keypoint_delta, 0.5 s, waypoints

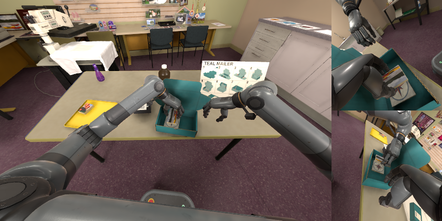R 234 438 341, 0 100 1, -84 0 55, 42, tips 17 18 123, 26 76 124, 6 76 125, -15 76 121. L 42 496 402, 2 100 0, -98 2 19, 48, tips 17 -13 124, 26 -78 125, 6 -78 125, -14 -42 56. Base. Head 6 49. Camera 1309, 0 75 66, 100 0 0

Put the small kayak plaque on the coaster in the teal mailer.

R500500500504500497496500502t500500500i500500500m500500500r500500500 L500559501514500497485500503t501483498i499508499m500509498r500500500 B500500500 E499500
